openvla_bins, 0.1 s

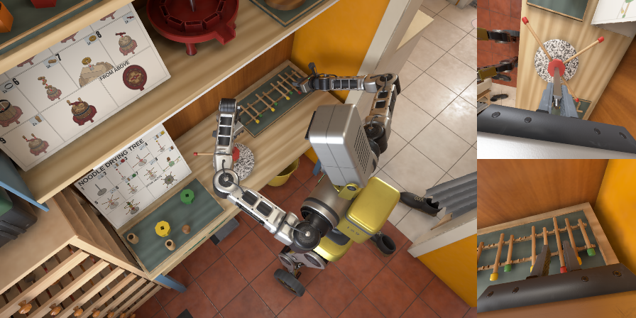R 302 -398 1731, -49 -23 84, 75 -60 28, 26. L -31 -95 1396, 3 44 90, -67 -66 34, 14. Base. Camera 1471, -2 -44 -90

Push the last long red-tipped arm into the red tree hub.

128 128 128 128 128 128 59 128 129 130 128 128 128 0 128 128 128
